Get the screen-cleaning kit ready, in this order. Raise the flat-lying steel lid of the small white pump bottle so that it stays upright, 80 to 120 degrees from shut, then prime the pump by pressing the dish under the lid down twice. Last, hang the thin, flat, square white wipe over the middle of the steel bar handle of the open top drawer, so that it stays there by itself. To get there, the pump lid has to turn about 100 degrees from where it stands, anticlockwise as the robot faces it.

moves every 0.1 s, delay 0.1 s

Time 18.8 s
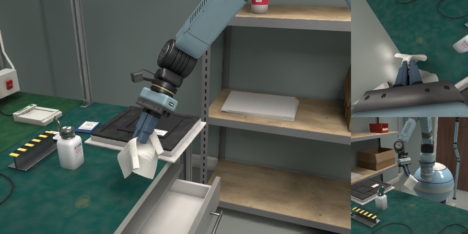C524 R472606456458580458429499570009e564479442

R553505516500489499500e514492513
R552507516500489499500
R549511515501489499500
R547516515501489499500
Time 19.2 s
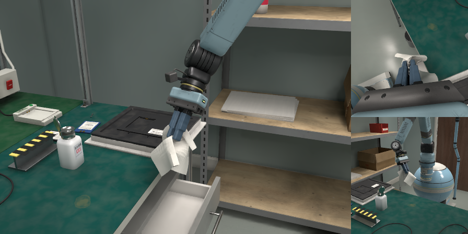C524 R494609463465581452419499558009e571476448

R543521514501491499500
R540525513500493499500
R536531511500494499500
R533536511500495500500
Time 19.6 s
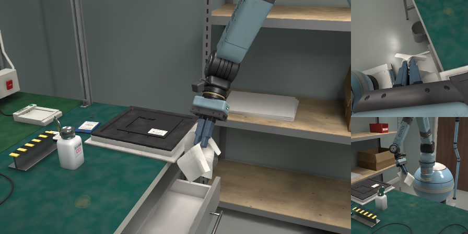C524 R511619469472581449412500548009e570477455

R530541510501496500500
R529544509501496499500
R528545508500495499500e472529524
R527545509500496500500e472532526
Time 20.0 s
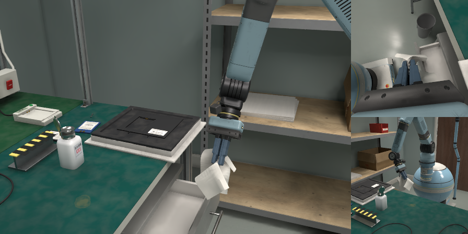C524 R524637473476582448409500542009e562485465

R527545509501496500500
R526542508501496500500
R519529505500497500500
R510515503
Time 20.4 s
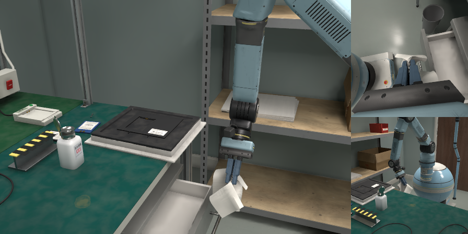C524 R535656476479582446407500536009e551499476

R504505501
hold
hold
hold
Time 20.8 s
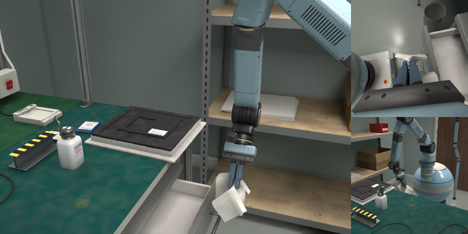C524 R536659477479582446407500536009e549503480

hold
hold
hold
R499499500
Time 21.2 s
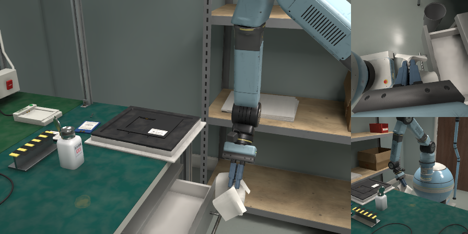C524 R536659477479582446407500536009e549503480

hold
hold
R501498500
hold
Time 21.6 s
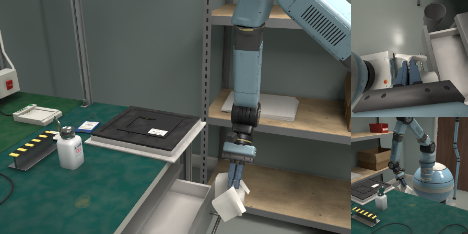C524 R536659477479582446407500536009e549503480

hold
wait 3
R489504504500499500500
R478509509
R471511511
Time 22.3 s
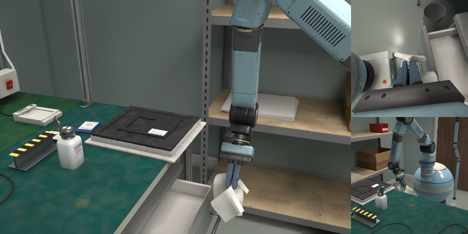C524 R533660478480582446406500535009e548504480

R471508511
R474510510
R480514509
R488518505e487520503
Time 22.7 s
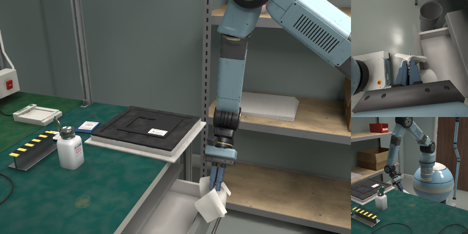C524 R522665482480582446406500535009e543510480

R497520501
R504522498
R507523498
R508525497
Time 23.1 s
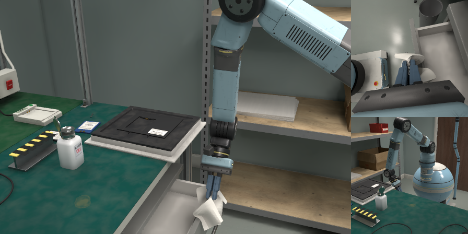C524 R521674483480582446406500535009e538519483

R506527498
R503528499
R501528500
R501526500
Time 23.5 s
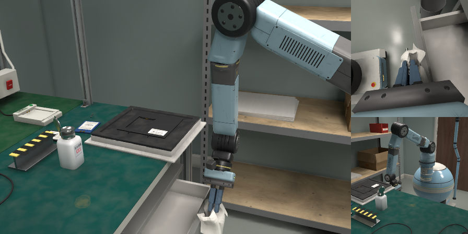C524 R522687482480582446406500535009e535529488

R501524499
R501514499
hold
hold
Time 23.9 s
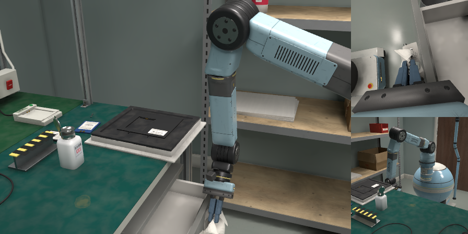C524 R523695482480582446406500535009e532538491

hold
hold
R501499500
hold
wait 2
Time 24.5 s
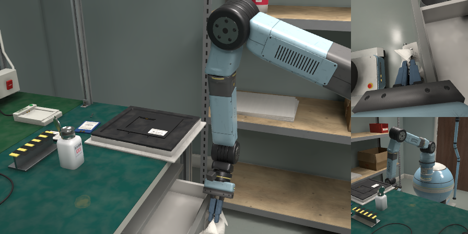C524 R523695482480582446406500535009e533538491

hold
R500498500500500500516
hold
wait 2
R501499499500500500504
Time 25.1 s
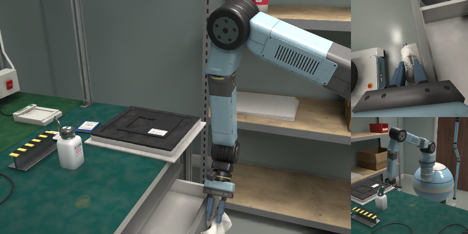C524 R523695482480582446406500535025e533538491

R504498499
R506497498500500500514e499499497
R507495498
R508493498500500500518
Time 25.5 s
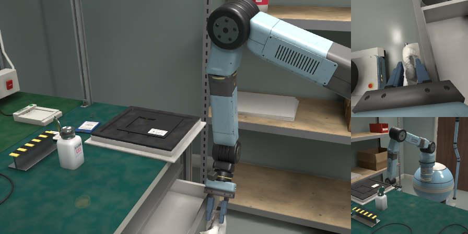C524 R524695482480582446406500535038e532538491

R508488501
R508481503500500500509
R508472506
R511465506500500500514
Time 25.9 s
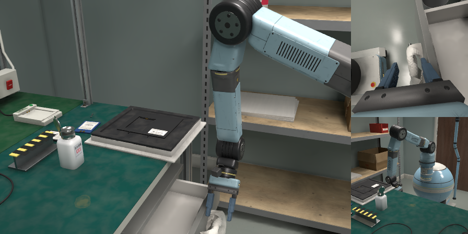C524 R527690482480582446406500535061e534533491

R514462503
R518460498500500500525
R521458494
R519465493e516469487
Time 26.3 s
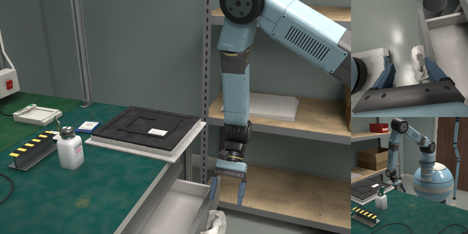C524 R533675483479582447406500535083e541519489

R511481495
hold
hold
hold
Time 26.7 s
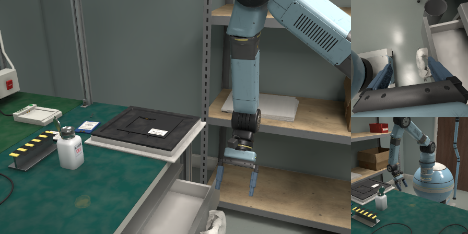C524 R538666481479582447407500535094e546510485

hold
hold
hold
hold
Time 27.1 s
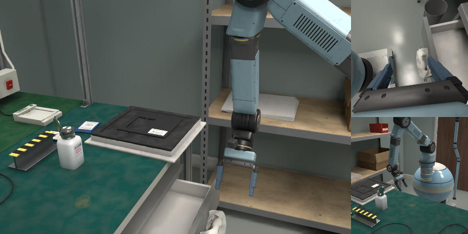C524 R538666481480582446406500535094e546510485

hold
hold
hold
hold
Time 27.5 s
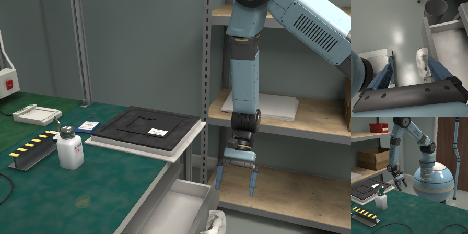C524 R538666481480582446406500535094e545510485

done
